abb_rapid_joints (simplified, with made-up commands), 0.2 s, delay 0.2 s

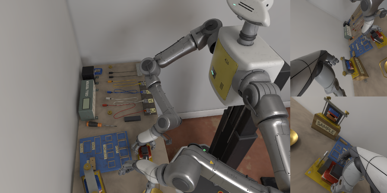R joints 64 10 -99 99 23 -87 114, 507 139 69, 0 -2 -100, 100 2 0, 70, tips 11 7 134, 25 94 135, 7 94 135, -11 43 71. L joints 6 77 1 126 75 -53 -30, 579 434 341, 47 18 -87, -50 86 -9, 104, tips 9 10 133, 25 -112 135, 6 -113 135, -11 -113 131. Torso joints 917. Base. Camera 592 756 1109, -10 -70 -71, -99 14 0
T_ROB_R: MoveAbsJ [64.0,9.7,-98.8,98.6,23.1,-87.5,113.9], v10, fine, tool0;
T_ROB_R: g_MoveTo 70.4;
T_ROB_R: Set_thumb [11.5,7.3,134.0];
T_ROB_R: Set_index [25.5,93.9,135.4];
T_ROB_R: Set_middle [7.3,93.9,134.6];
T_ROB_R: Set_ring [-10.5,43.2,70.9];
T_ROB_L: MoveAbsJ [5.7,76.7,0.6,125.5,75.0,-52.8,-30.5], v10, fine, tool0;
T_ROB_L: g_MoveTo 103.7;
T_ROB_L: Set_thumb [8.8,10.0,133.1];
T_ROB_L: Set_index [24.9,-112.4,134.9];
T_ROB_L: Set_middle [6.5,-112.6,135.3];
T_ROB_L: Set_ring [-11.3,-113.2,131.3];
Set_torso [917.2];
Set_base [0.0,0.0,0.0];

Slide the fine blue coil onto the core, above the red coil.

T_ROB_R: MoveAbsJ [68.1,11.9,-93.2,106.3,28.0,-93.9,112.3], v300, fine, tool0;
T_ROB_R: g_MoveTo 70.6;
T_ROB_R: Set_thumb [11.4,7.7,134.0];
T_ROB_R: Set_index [25.5,94.2,135.4];
T_ROB_R: Set_middle [7.3,94.9,135.6];
T_ROB_R: Set_ring [-10.5,43.2,71.0];
T_ROB_L: Set_thumb [8.8,9.9,133.1];
T_ROB_L: Set_index [24.9,-112.5,134.8];
T_ROB_L: Set_middle [6.5,-112.5,135.3];
T_ROB_L: Set_ring [-11.4,-113.3,131.3];
Set_base [0.0,-0.1,0.0];
